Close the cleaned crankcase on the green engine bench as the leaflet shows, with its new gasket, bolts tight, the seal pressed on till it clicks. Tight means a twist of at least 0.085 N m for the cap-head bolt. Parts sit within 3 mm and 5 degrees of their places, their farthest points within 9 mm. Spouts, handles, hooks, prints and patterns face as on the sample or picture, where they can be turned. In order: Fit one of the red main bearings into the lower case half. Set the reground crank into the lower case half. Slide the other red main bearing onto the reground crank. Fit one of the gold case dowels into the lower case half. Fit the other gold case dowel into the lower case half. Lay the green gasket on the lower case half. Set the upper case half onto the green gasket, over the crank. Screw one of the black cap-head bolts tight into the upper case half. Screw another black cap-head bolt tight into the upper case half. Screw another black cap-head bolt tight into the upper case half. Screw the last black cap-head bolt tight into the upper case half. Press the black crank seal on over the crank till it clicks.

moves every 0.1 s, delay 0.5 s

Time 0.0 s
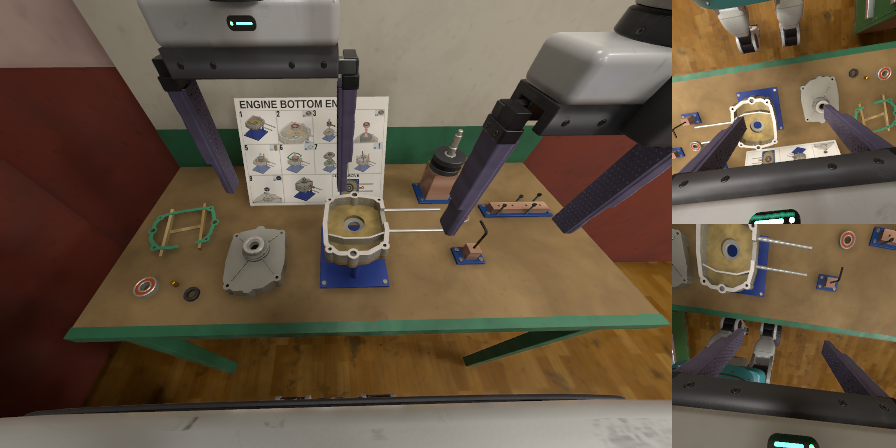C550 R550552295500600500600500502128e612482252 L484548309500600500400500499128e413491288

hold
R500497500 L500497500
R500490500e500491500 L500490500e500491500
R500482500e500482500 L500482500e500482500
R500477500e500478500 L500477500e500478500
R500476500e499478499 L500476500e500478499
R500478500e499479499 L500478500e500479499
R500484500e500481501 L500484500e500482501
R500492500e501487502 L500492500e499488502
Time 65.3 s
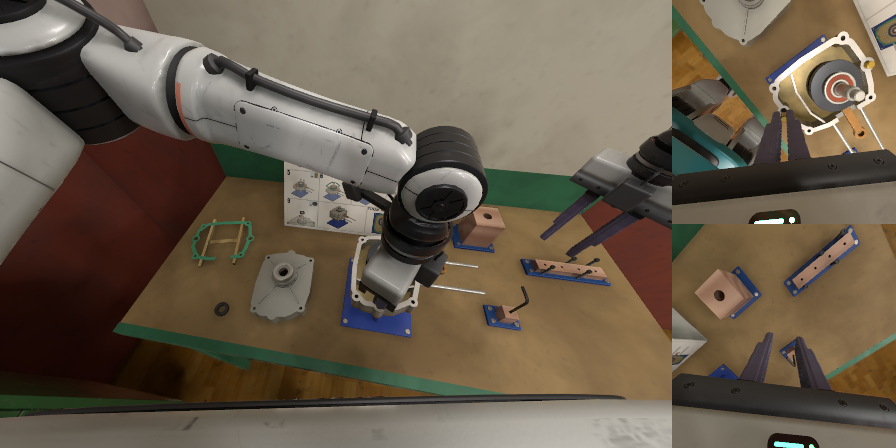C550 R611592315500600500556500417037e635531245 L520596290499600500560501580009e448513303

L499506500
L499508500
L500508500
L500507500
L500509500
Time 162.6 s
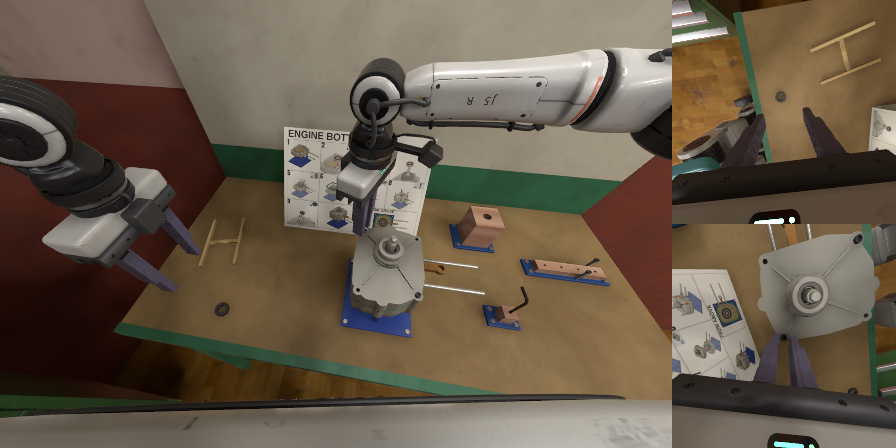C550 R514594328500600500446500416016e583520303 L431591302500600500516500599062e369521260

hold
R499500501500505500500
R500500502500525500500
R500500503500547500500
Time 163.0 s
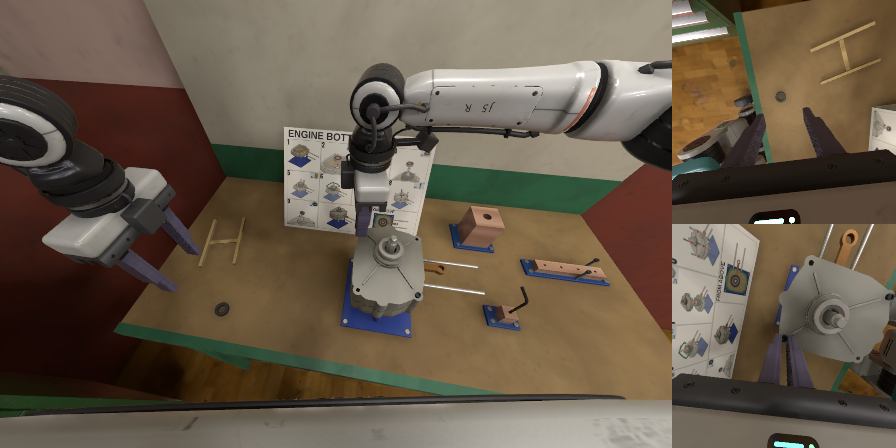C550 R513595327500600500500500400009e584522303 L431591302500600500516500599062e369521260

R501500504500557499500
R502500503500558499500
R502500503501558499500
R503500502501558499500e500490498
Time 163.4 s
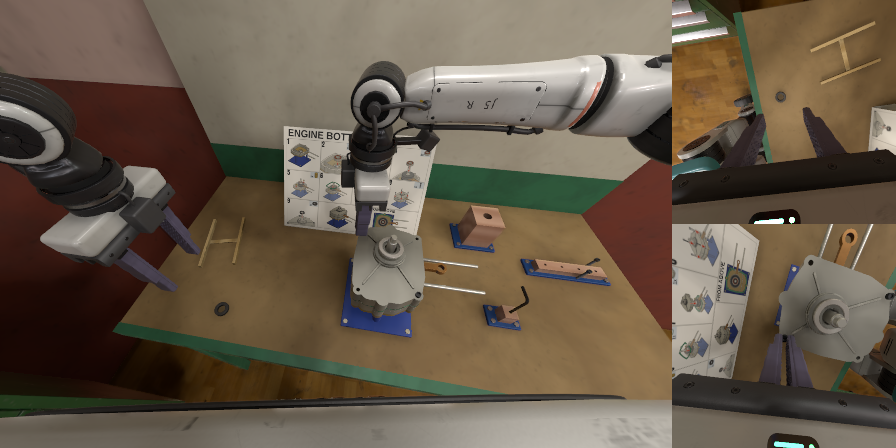C550 R513595327500600500496500400008e584521302 L431590302500600500516500599062e369521259

R503500502501558500500
R503500501501554500510
R502500501501534499508
hold
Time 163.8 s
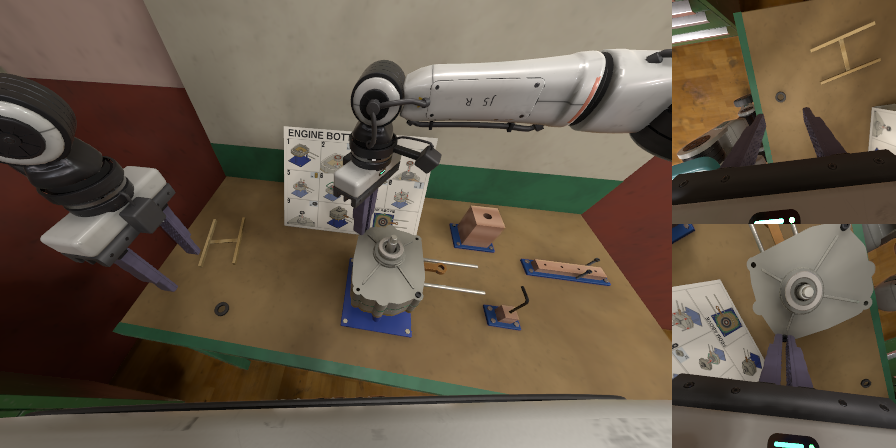C550 R514595329500600499426499433008e583519302 L431590302500600500516500599062e369521260

hold
R500500500500496500500
R499500500500475500500
R497500500500453500500
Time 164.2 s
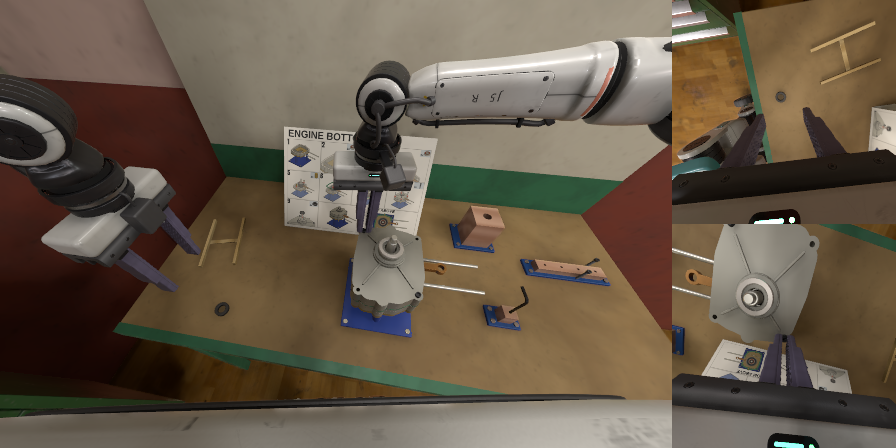C550 R515595329500600500401500513008e584516301 L431590302500600500516500599062e369521260

R496500499499443500500
R497500498499442500500
R498500498500442501500e499503501
R498500497500442501500
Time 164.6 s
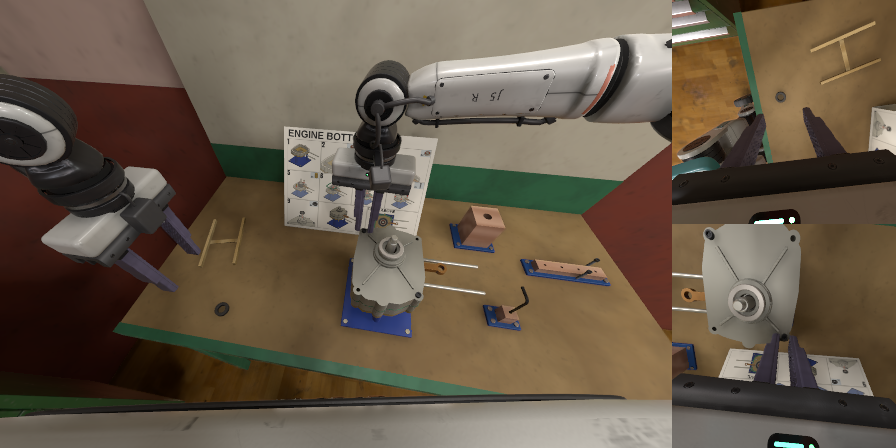C550 R515595329500600500402500521016e584516301 L431591302500600500516500599062e369521260

R498500497500442500500
R499500497499446500484
R499500498499466500500
R500501499500488500500
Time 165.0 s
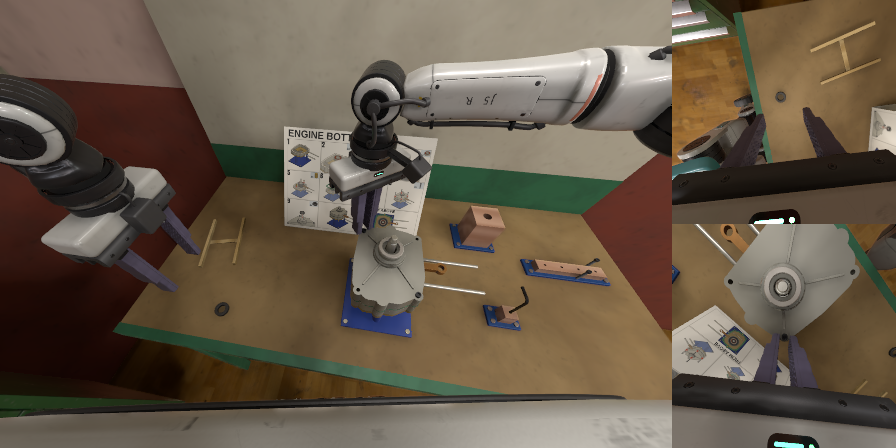C550 R514595329500600500417500445016e583519302 L431590302500600500516500599062e369521259

R500500500
hold
hold
hold
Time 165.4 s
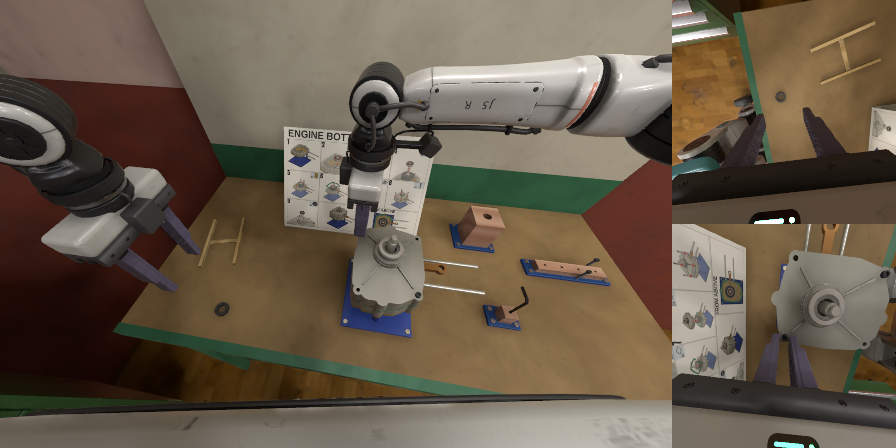C550 R513595328500600500489500401016e583521303 L431591302500600500516500599062e369521259

hold
R501500502500525500500
R501500503501550500500
R502500503501558500500e499492499
R503500503500558499500
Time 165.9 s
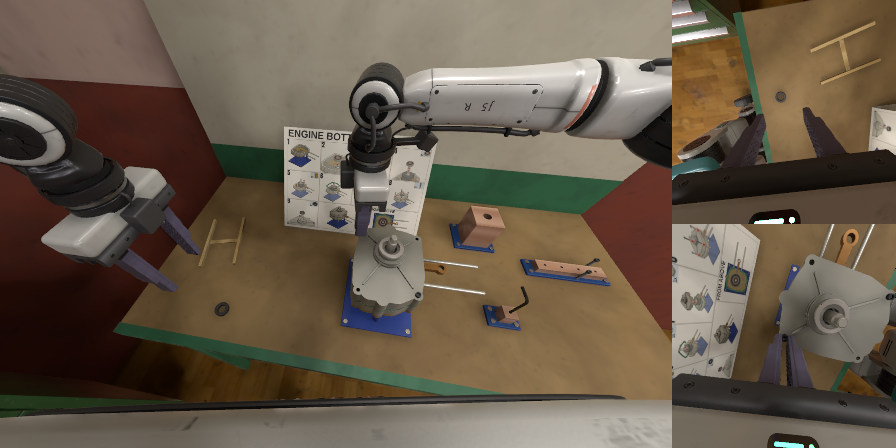C550 R513595327500600500500500400009e583521303 L431591302500600500516500599062e369521260

R503500502500558499500
R503500502501559499500
R504500501501559500500
R503500500500555500500e502491497
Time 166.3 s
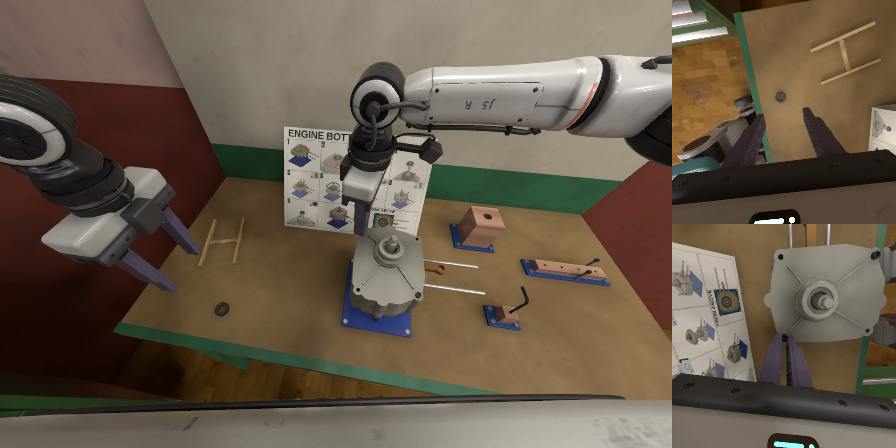C550 R513595328500600500452500412009e583521303 L431591302500600500516500599062e369521259

R502500500500534499500
R501500500500512499500
R500500500
hold
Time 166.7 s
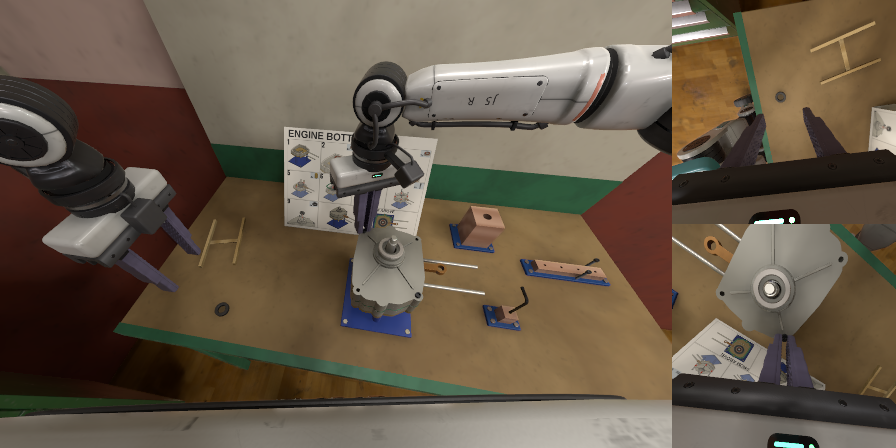C550 R515596329500600500404500471009e584518302 L431591302500600500516500599062e369521259

R500500500500500500510
R500500500500500500508
hold
hold
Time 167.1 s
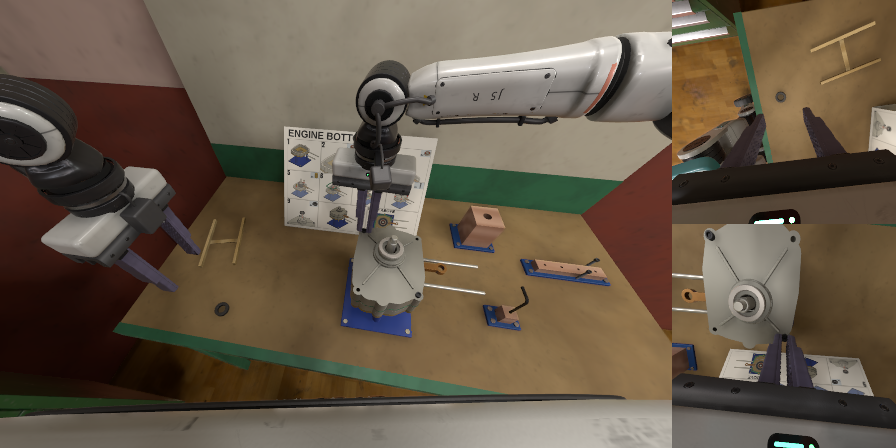C550 R516595329500600500403500523009e584515301 L431590302500600500516500599062e369521259

hold
hold
R500500500500496500500
R498500500500475500500
R497500500500453500500
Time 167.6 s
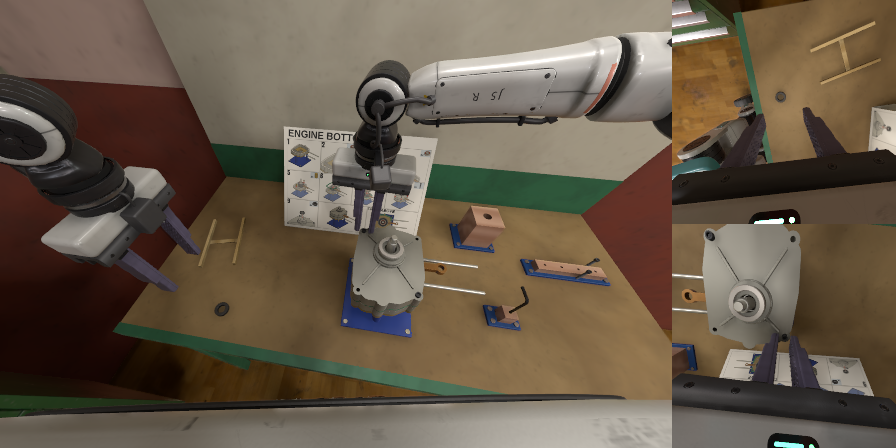C550 R515595329500600500403500523017e584515301 L431590302500600500516500599062e369521259

R497500499499444500500
R497500499499442500500
R497500498500442501500
R497500497500442501500
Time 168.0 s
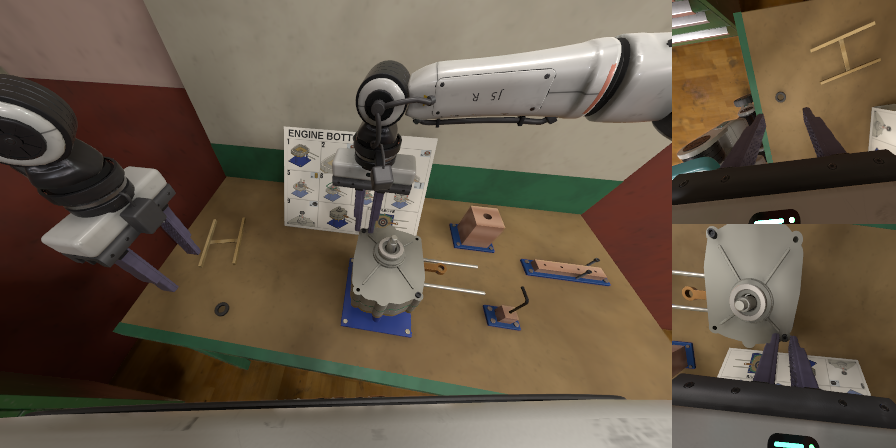C550 R515595329500600500401500515017e584516301 L431590302500600500516500599062e369521260

R499500497500442500500e501502500
R499501497500446500484
R499501498499466500500
hold
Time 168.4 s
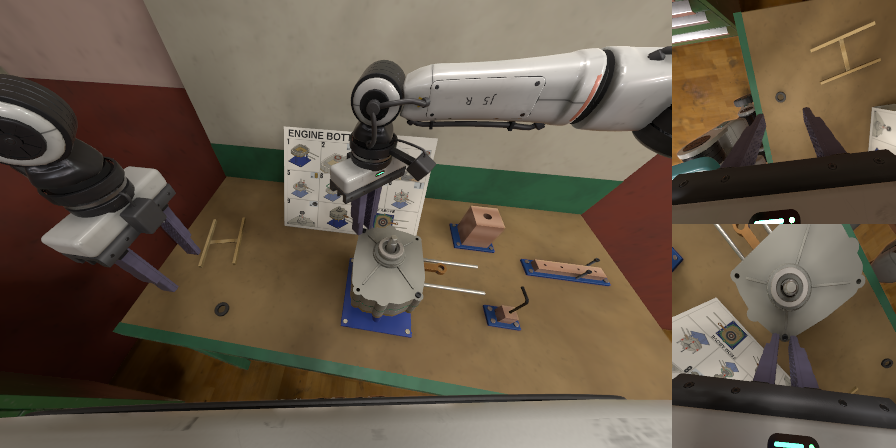C550 R514595329500600500424500435017e583519302 L431590302500600500516500599062e369521259

R500500500500499500500
hold
hold
hold
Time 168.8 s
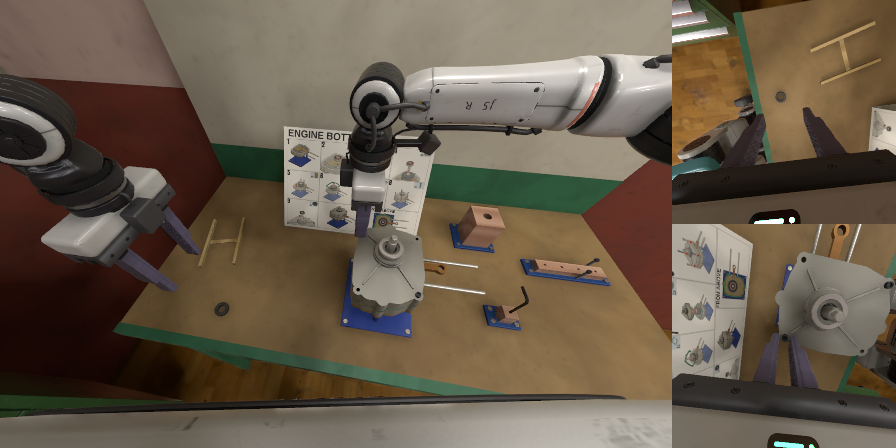C550 R513595328500600500495500400017e584521303 L431590302500600500516500599062e369521260

hold
R501500502500525500500
R501500503501550500500
R501500503501558500500
R502500503500559500500e499493499
R503500503500559500500
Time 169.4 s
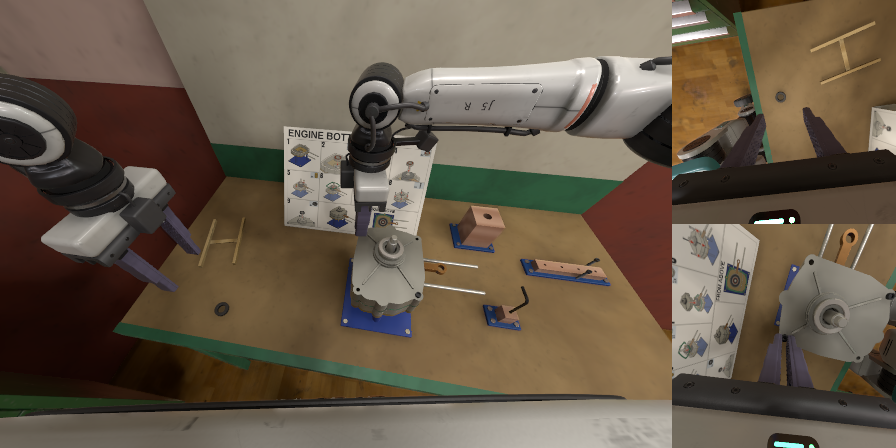C550 R513595327500600500499500400009e583521303 L431590302500600500516500599062e369521260

R503500502501559499500
R504500501501559499500
R503500500500555500500
R502500500500535500500
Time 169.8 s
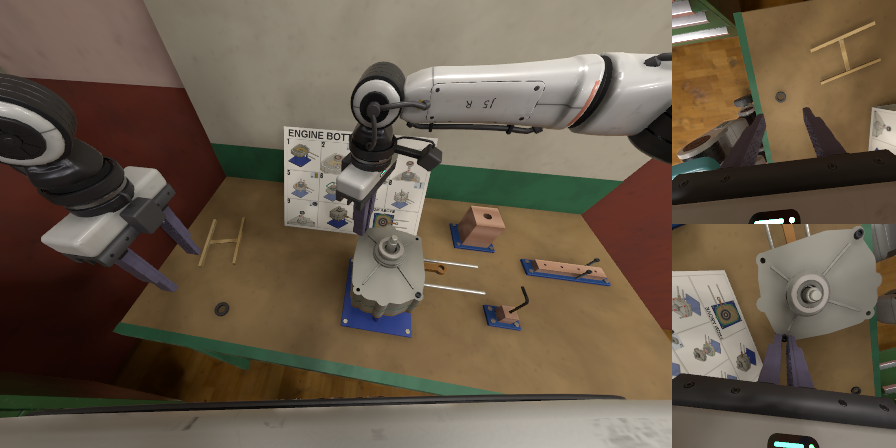C550 R514595329500600500435500424009e583520302 L431590302500600500516500599062e369521259

hold
hold
hold
R500500500500500500510
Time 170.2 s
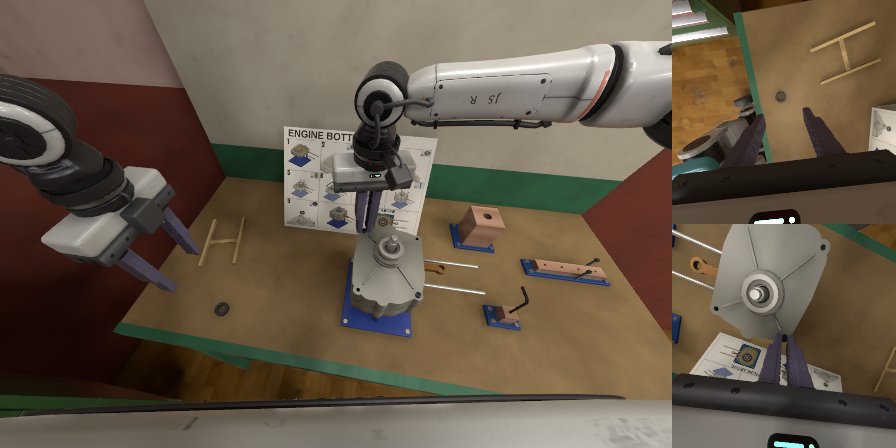C550 R515595329500600500400500503009e584517302 L431590302500600500516500599062e369521259

R500500500500500500507
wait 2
R499500500500487500500
R498500500500463500500e497500501
R497500499500447500500
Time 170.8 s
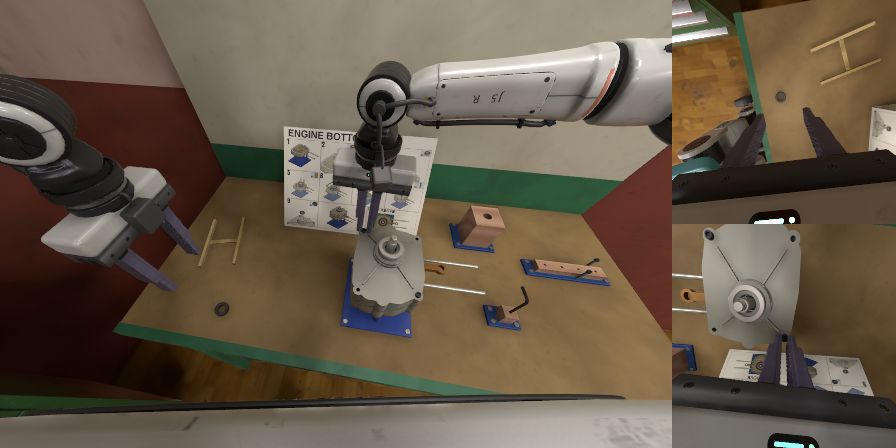C550 R515595329500600500403500523009e584517301 L431590302500600500516500599062e369521259

R496499499500443500500
R497500498500442500500
R498500498500442500500
R499500497499442500500
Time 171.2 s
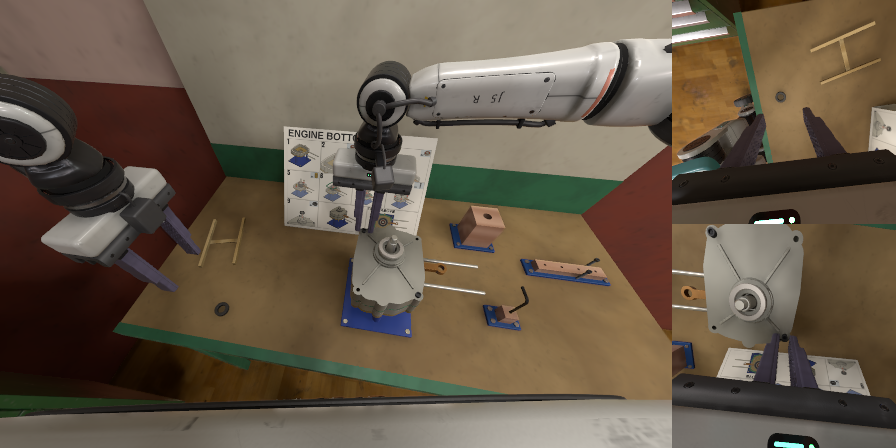C550 R515595329500600500401500515016e584517302 L431590302500600500516500599062e369521260

R499500497499441500500
R499500498500455500484e500500500
R499500499500479500500
hold
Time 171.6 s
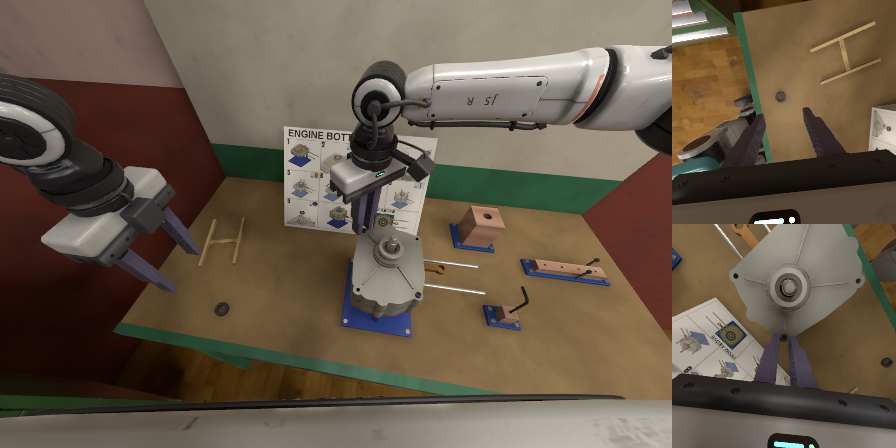C550 R514595329500600500424500436016e583519302 L431590302500600500516500599062e369521259

hold
hold
hold
hold
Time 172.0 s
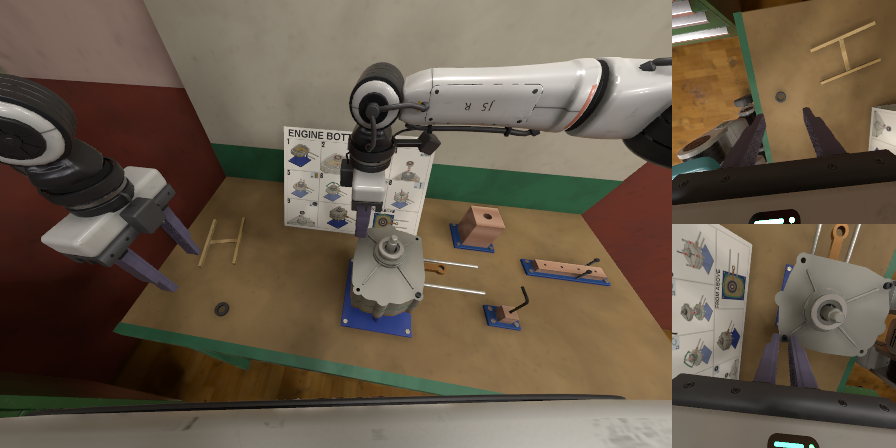C550 R513595328500600500489500401016e583521303 L431590302500600500516500599062e369521259

hold
R501501502500525500500
R501501503500550500500
R502501503500558500500
R502501503501559500500
R503501503500559500500
R503501502500559500500e501492498
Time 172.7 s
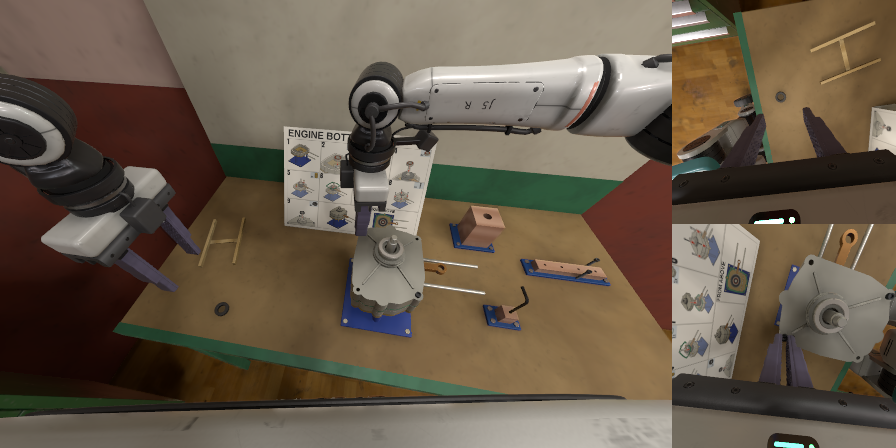C550 R513595328500600500494500400008e583520303 L431590302500600500516500599062e369521260

R504501501501559499500
R503501500501555499500
R502501500500535500500
hold
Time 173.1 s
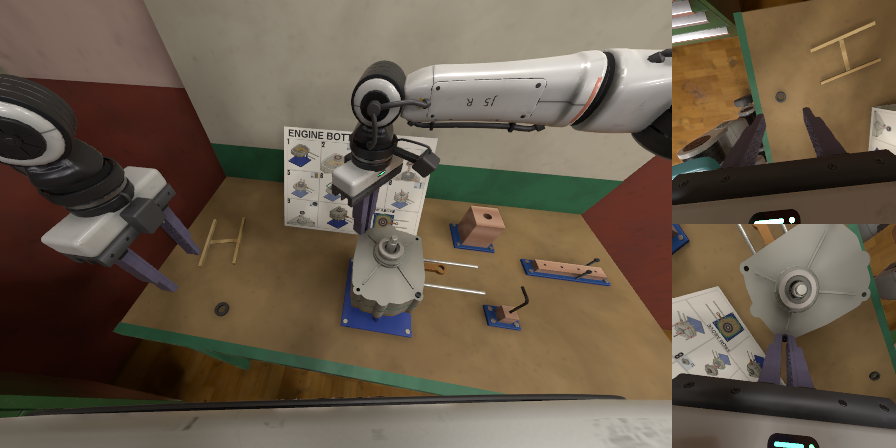C550 R514595329500600500420500441009e583519302 L431590302500600500516500599062e369521260

hold
hold
R500501500500501500510
R500501500500501500508
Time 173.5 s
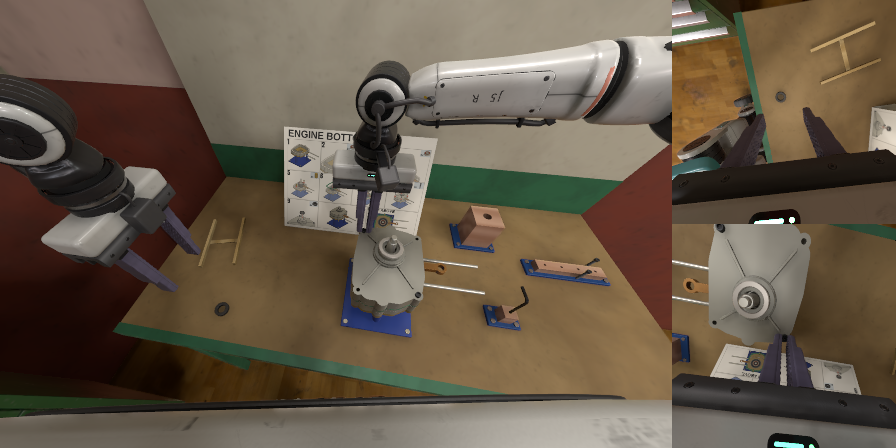C550 R515595329500600500402500518009e584516302 L431590302500600500516500599062e369521260

hold
hold
hold
hold
R499499500500486500500
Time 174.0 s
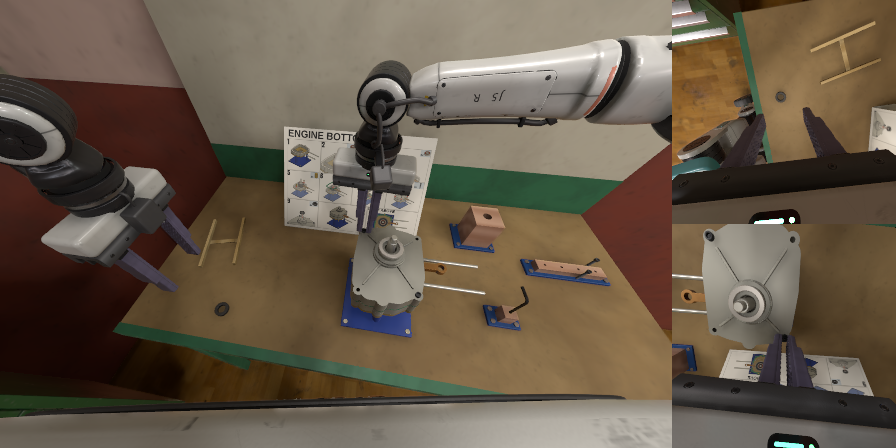C550 R515595329500600500403500523009e584516301 L431590302500600500516500599062e369521260

R498499500500462500500
R497500500500447500500
R496500499500443500500
R497500499500442500500e499503501
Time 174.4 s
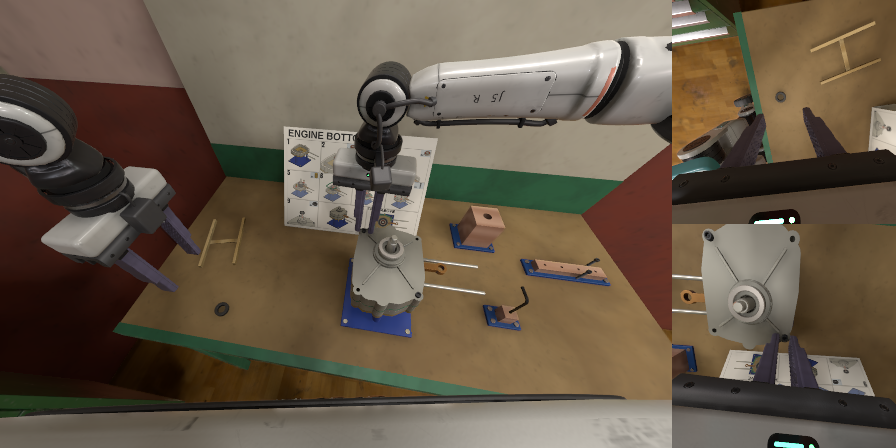C550 R516595329500600500403500523017e584516301 L431590302500600500516500599062e369521259

R498500498500442500500
R498500497500442500500
R499500497499442500500
R499500498499455500484
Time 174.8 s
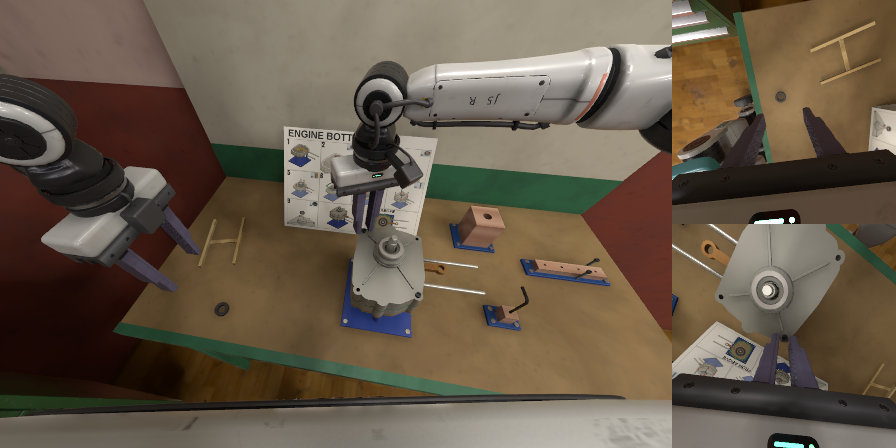C550 R515595329500600500407500464017e584518302 L431590302500600500516500599062e369521259

R500501499500479500500
R500500499500495501500
hold
R500500500500500500500
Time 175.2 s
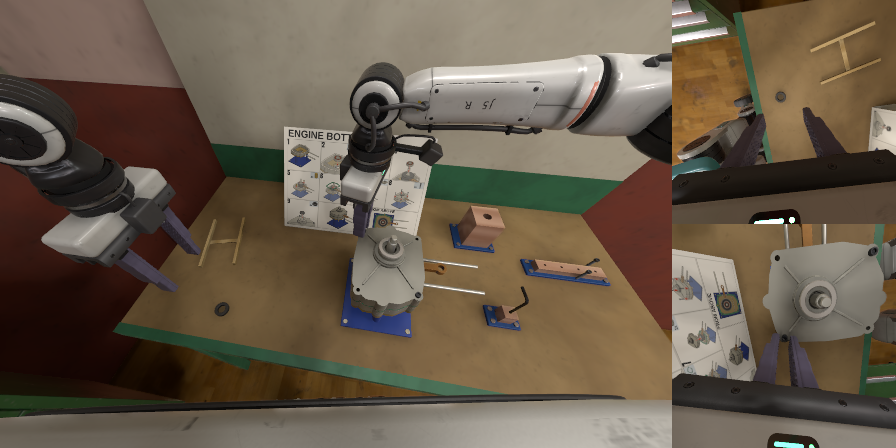C550 R513595328500600500469500405017e583520303 L431591302500600500516500599062e369521259

hold
hold
hold
R500500502500525500500
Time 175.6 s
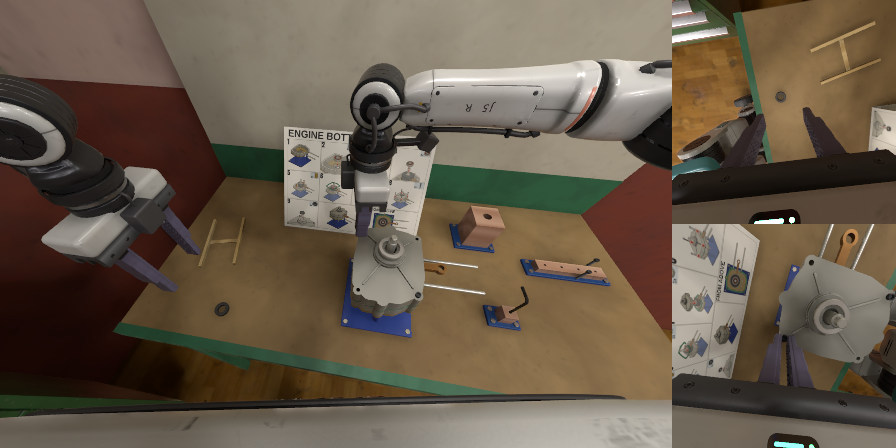C550 R513595327500600500499500400009e584522303 L431591302500600500516500599062e369521260

R501500503500550500500e499493499
R501500503500558500500
R502500503501559499500
R503500503501559499500
R503500502500559500500
R504500501500559500500
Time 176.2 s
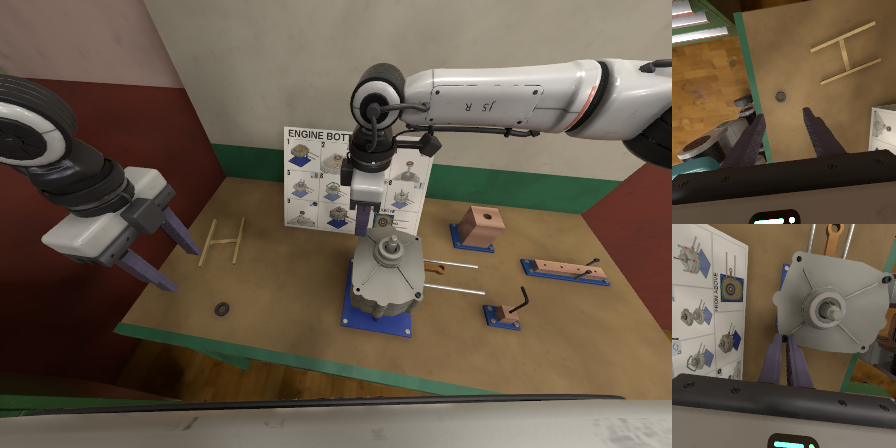C550 R513596328500600500484500401009e584522303 L431591302500600500516500599062e369521260

R503500500501555499500e500491498
R502500500501534499500
R501500500500512500500
hold
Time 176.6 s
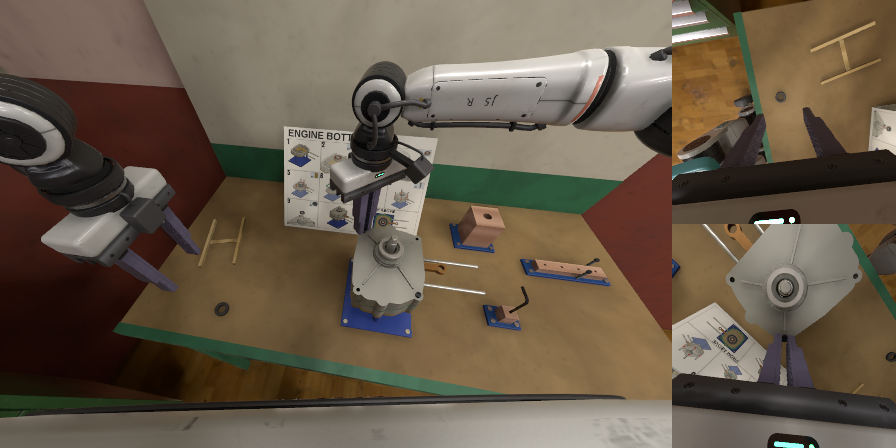C550 R514595329500600500408500460009e584519302 L431590302500600500516500599062e369521260

hold
R500500500500501500510
R500500500500501500508
hold
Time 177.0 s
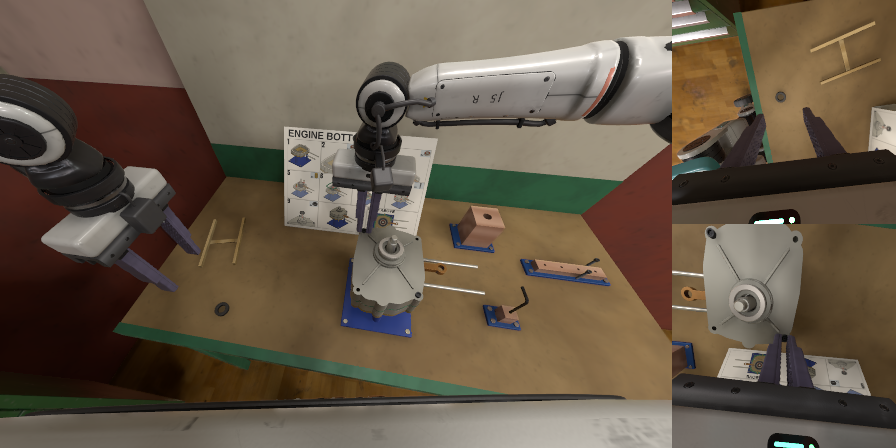C550 R515595329500600500402500522009e584516301 L431590302500600500516500599062e369521260

hold
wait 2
R499500500500487500500
R498500500500463500500
R497500500500447500500
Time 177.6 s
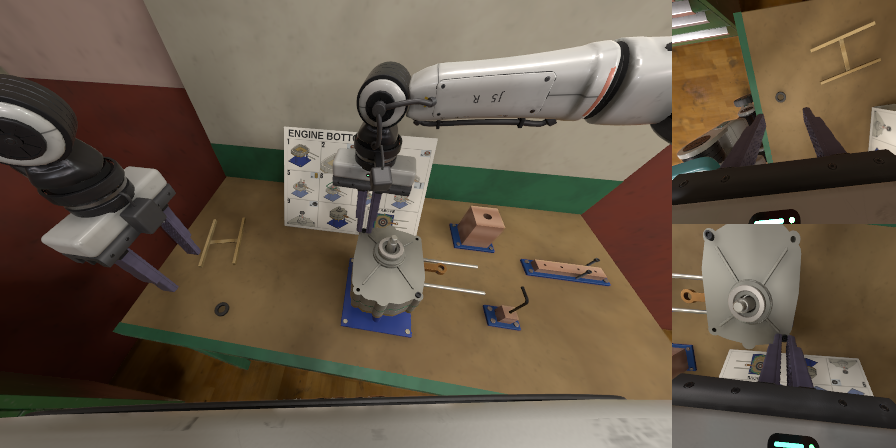C550 R515595329500600500403500523015e584516301 L431590302500600500516500599062e369521260

R497500499500442500500
R497500498500442500500
R497500498499442500500e498502501
R498500498499442500500
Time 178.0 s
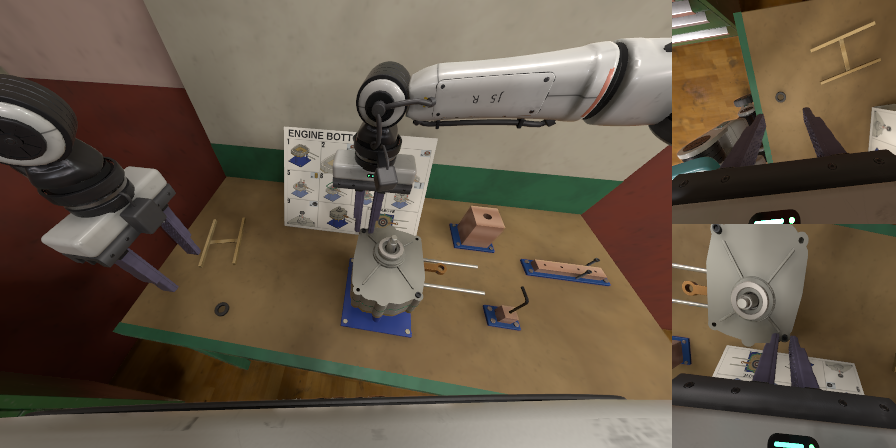C550 R515595329500600500400500507017e584517301 L431590302500600500516500599062e369521260

R499500497500442501500
R499500497500455501500
R500500499500479500500
hold
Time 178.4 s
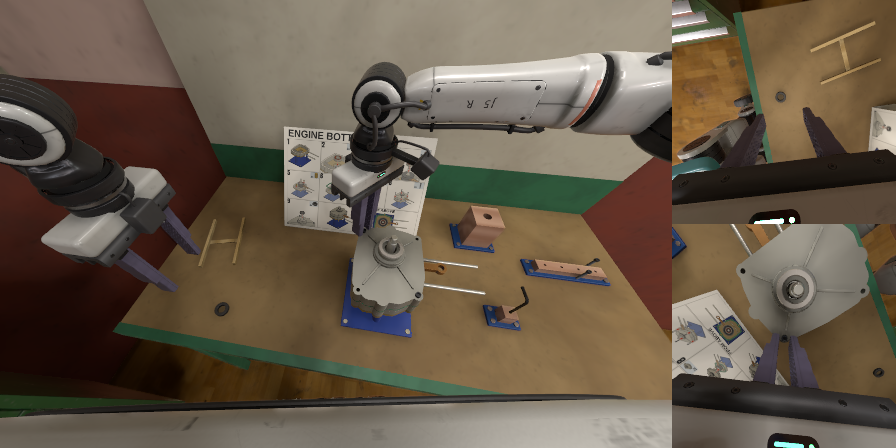C550 R514595328500600500431500427017e584520302 L431590302500600500516500599062e369521260

hold
R500500500500500500500
hold
hold
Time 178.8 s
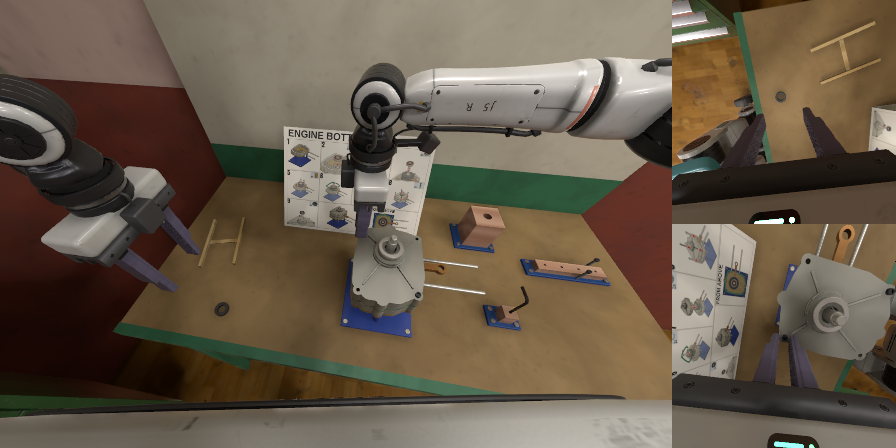C550 R513595328500600500498500400017e584521303 L431590302500600500516500599062e369521260

R500500500500500500484
hold
hold
hold
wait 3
